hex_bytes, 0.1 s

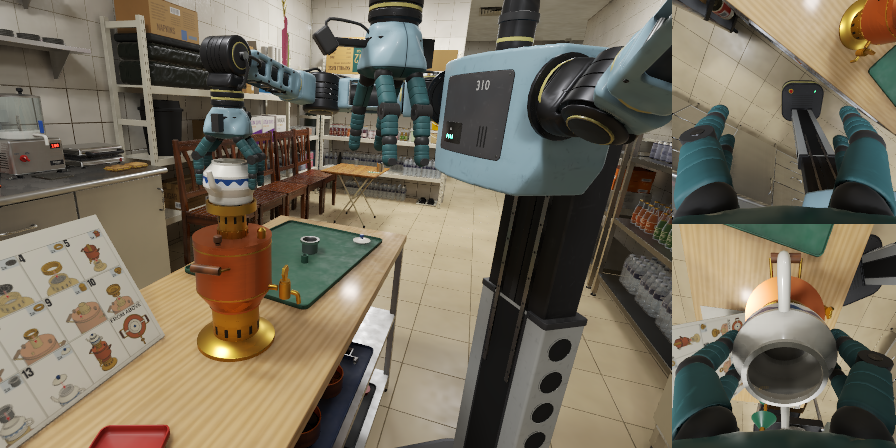R -201 147 715, -1 100 0, 98 1 -18, 89, tips 18 -52 131, 19 54 131, -19 54 131, -19 -52 132. L 61 46 461, 0 100 0, -24 0 97, 112, tips 19 66 131, 19 -66 131, -19 -66 131, -19 66 131. Base. Camera 510, 1 31 95, 100 -5 0

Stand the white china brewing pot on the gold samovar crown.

80B7FE82680080080055D800800800800800800800800800800800800800800800800800800000800800800800800800800800800800800800800800800
